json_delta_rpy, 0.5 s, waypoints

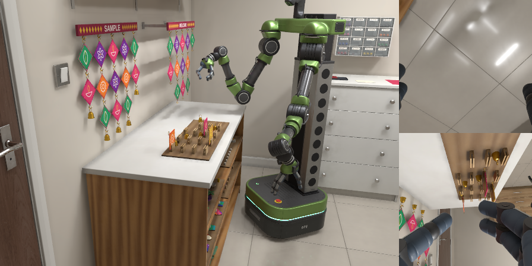R 551 -214 1045, 43 61 -66, -83 56 -1, 30, tips 0 -24 145, 12 23 146, -12 23 147. L 442 593 633, 0 0 -100, -100 0 0, 126, tips 0 75 145, 12 -74 147, -12 -74 147. Base. Camera 1390 1824 1423, -35 -88 -32, -93 37 1

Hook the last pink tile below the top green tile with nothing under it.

{"right": {"position": {"x": 65.6, "y": 190.6, "z": -64.3}, "rotation": {"roll": -8.5, "pitch": 6.4, "yaw": -0.9}, "thumb": {"thumb_x": 0.0, "thumb_y": 0.1, "thumb_z": -0.1}, "index": {"index_x": 0.0, "index_y": -0.3, "index_z": -0.1}, "middle": {"middle_x": 0.0, "middle_y": 0.1, "middle_z": -0.1}}, "left": {"position": {"x": -0.1, "y": 0.0, "z": 0.0}}, "base": {"forward": 0.0, "left": 0.1, "turn_left": 0.0}}
